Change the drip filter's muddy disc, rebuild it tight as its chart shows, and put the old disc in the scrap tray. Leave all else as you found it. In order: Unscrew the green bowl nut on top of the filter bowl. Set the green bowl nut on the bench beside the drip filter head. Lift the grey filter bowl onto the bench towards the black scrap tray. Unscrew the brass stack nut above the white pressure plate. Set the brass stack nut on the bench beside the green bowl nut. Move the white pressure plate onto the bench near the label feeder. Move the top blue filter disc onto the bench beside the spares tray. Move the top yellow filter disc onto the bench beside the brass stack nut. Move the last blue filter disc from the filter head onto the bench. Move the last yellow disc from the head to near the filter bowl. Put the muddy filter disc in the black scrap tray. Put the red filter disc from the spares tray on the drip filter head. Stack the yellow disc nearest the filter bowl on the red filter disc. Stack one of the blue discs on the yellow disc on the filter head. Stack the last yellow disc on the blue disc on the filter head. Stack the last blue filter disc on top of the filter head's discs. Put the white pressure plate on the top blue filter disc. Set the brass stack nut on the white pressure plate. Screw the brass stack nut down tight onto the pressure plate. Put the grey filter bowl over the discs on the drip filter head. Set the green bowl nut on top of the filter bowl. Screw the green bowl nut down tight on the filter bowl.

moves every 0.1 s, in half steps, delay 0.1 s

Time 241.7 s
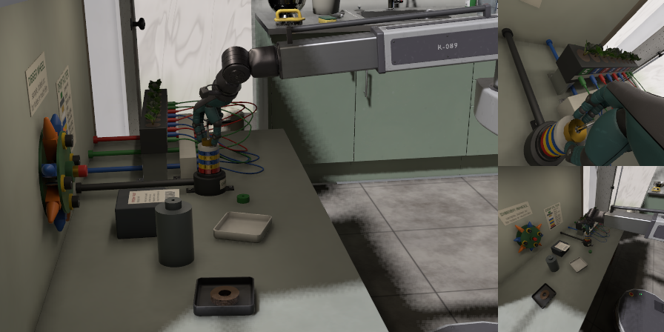C519 R472630687502600500430501571036t516521621i524572622m507573622r492529568l483531559e516577669

R498500501497388504500r500501503l500501505
R499498503497390504500r500501503l500500506
R499498503496390502500i500501500r500501503l500500505
R496498502496390502500i500498500m500499500r500502505l500501506
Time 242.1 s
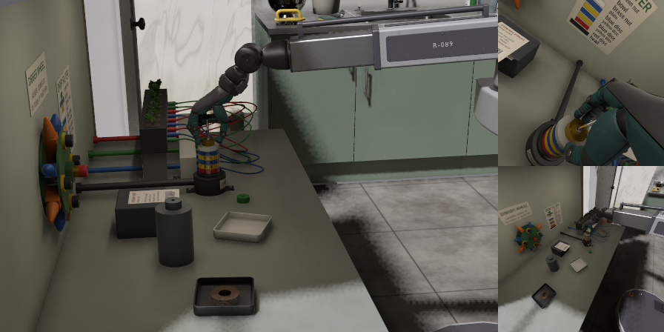C519 R472630687502600501400502496038t515521622i523574623m507574623r492530574l482531566e524577686

R496498502496392502500t500504500i500494500m500495500
R498498501496394502500t500508500i500493500m500492500
R498498501496422502500t500510500i500493500m500494500
R496498502496464502500t500503500i500494500m500499500
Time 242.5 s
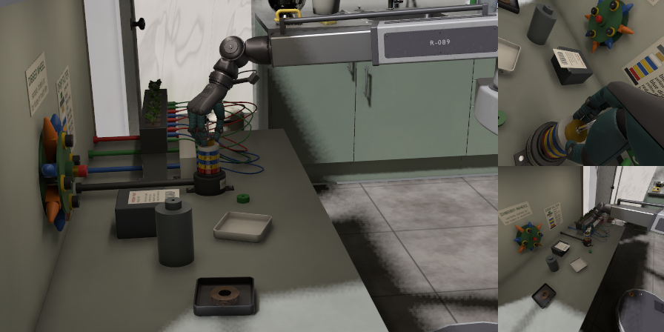C519 R472629687501600501431501428029t515525622i524569623m507569623r492532578l482532570e514577703

Rt501509497i499492499m499495498r500499498l501500499
R500500500t502519493i498487497m499490496r500499496l501499497
Rt502521492i498487497m499489496l502499496
R500500500499514498500t501516494i499489497m500493497r500499496l502499496
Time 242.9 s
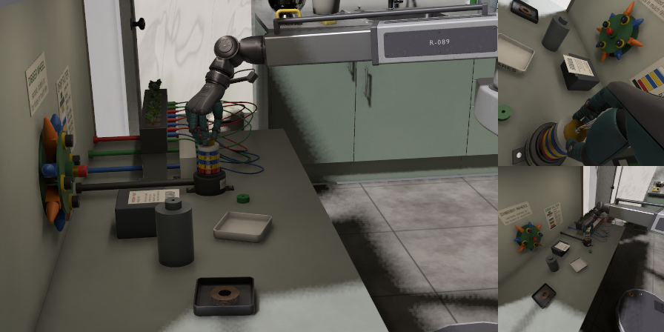C519 R472629687500600500438500422025t515527622i524567623m506567623r492531576l482531568e510577706

R500500500499536498500t501515495r500499496l502500496
R500500500502564499500i499490498r500499496l501499496
R500500500502588499500t504517495i498490498m500493498r500499496l501499496
R500498500501588502500t505519493i498488497m500492497r500499496l501499496
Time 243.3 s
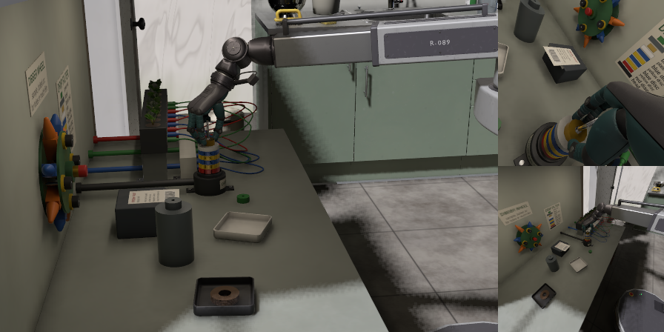C519 R472630687501600500415501448025t513527621i525567623m506567622r492530572l484530563e516577702

R500498500501568502500t505521493i497487497m500491497r500499496
R500498500503552501500t506520493r500499496
R500498500502550499500r500499496l500501499
R500498500502548499500
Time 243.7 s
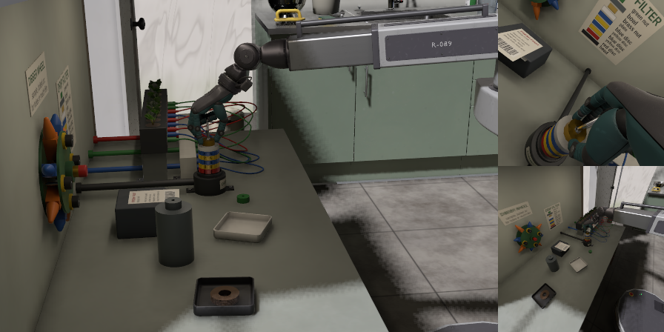C519 R472630687501600500400501495024t513527621i524567623m506567622r492529568l484529559e523577691

R500498500502548499500r500500496l500501499
R500498500501540502500
R500498500501528502500
R500498500502520499500t509520493r499500497l500501499
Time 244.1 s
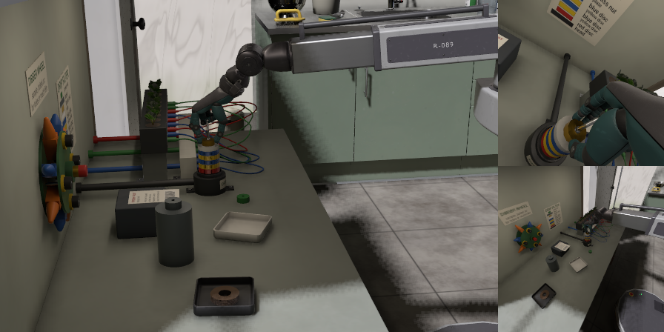C519 R472629687500600500404500528024t511527621i524567623m506566622r492529566l483531557e524577682

R497498499501516497500
R497498499500516500500
R500498500500516500500
R500498500500516500500t511521492
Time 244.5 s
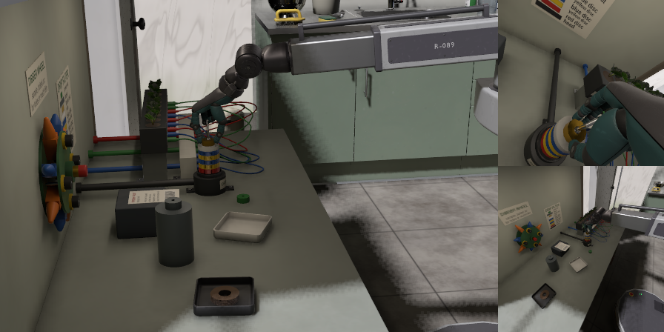C519 R472629687500600500407500538024t511527621i524566623m506566622r492529564l483531556e524577679

R500498500500518500500
R500500500500494500500
hold
hold
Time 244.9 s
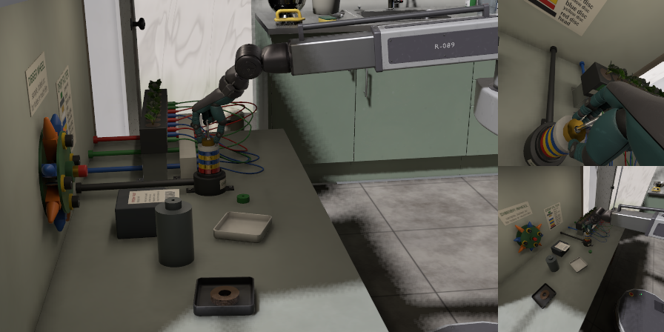C519 R472629687500600500408500539024t513527621i524567623m506566622r492529564l483531556e524577679

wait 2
R498498496500498500500t506512497i499492499m500496499r500500499
R498498496500496500500t501501500i500499500m500499500r500500499
Rt500499500i500501500m500501500r499500500
Rr499500500
